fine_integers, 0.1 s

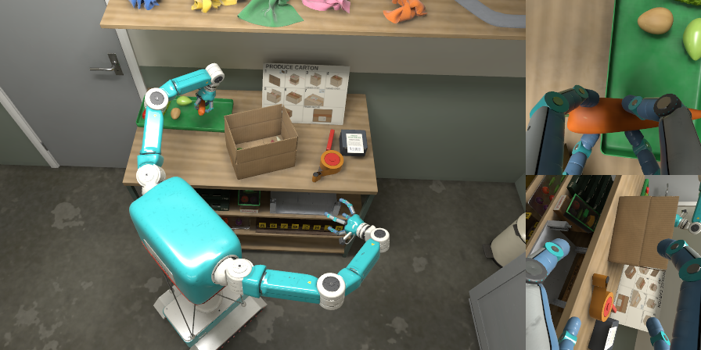R 520 -319 166, -1 93 -37, 69 28 67, 110, tips 0 -62 123, 62 0 123, 0 62 123, -62 0 124. L 474 506 171, -30 22 -93, -3 97 24, 37, tips 0 21 122, 28 0 122, 0 -30 122, -26 0 123. Base. Camera -206 -681 1642, 36 40 -84, 74 -67 0
51993,-31927,16562,-8489,-21326,-14363,11048,0,-6175,12332,6156,0,12292,0,6213,12302,-6185,0,12351,47403,50566,17068,897,-28179,-3338,3713,0,2069,12206,2751,0,12222,0,-2984,12240,-2616,0,12288,0,0,0

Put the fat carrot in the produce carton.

51962,-31938,16577,-8491,-21326,-14363,11056,0,-6206,12312,6161,0,12285,0,6197,12303,-6179,0,12357,48502,46066,21246,1557,-28513,-2242,2247,0,989,11718,1150,0,11637,-100,-1096,11529,-698,-100,11473,0,-1,2
